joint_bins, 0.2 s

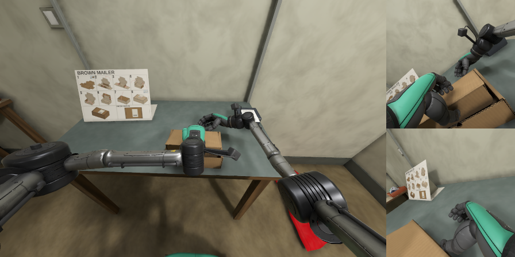R joints 55 9 -21 45 84 -60 -6, 654 -20 863, -25 83 -50, 96 29 0, 57, tips 14 12 125, 21 83 125, 4 84 125, -12 84 121, -28 87 109. L joints 73 30 -85 121 8 -93 85, 492 3 918, 38 2 -92, -92 1 -38, 49, tips 15 -14 124, 21 -78 126, 4 -78 125, -12 -80 122, -27 -81 110. Torso joints 238. Base. Camera 146 5 1298, 75 4 -66, 4 -100 -1

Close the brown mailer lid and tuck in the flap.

128 128 128 129 128 128 129 187 129 126 128 128 128 128 128 128 128 128 128 128 128 128 128 124 130 125 130 124 131 130 84 129 127 128 128 128 128 128 128 128 128 128 128 128 128 128 128 128 128 128
